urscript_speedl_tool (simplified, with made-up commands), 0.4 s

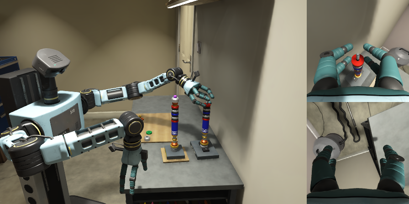R -81 550 658, 0 100 0, 31 0 95, 112, tips 19 -66 131, 19 66 131, -19 66 131, -19 -66 131. L 248 379 978, 66 44 -61, -69 1 -73, 22, tips 19 20 130, 19 -19 130, -19 -24 131, -19 23 131. Base. Camera 658, -1 36 93, 100 2 0

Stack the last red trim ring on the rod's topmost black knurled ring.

right: speedl(in_tool([0.000, 0.000, 0.000, 0.00, 0.00, 0.00]), a=5)
right: rq_move(0)
right: set_thumb([0.000, 0.000, 0.000])
right: set_index([0.000, 0.000, 0.000])
right: set_middle([0.000, 0.000, 0.000])
right: set_ring([0.000, 0.000, 0.000])
left: speedl(in_tool([0.000, -0.001, 0.002, 0.00, 0.00, 0.00]), a=5)
left: rq_move(196)
left: set_thumb([0.000, 0.006, 0.000])
left: set_index([0.000, -0.008, 0.000])
left: set_middle([0.000, -0.010, 0.002])
left: set_ring([0.000, 0.008, 0.000])
set_base([0.000, 0.000, 0.000])
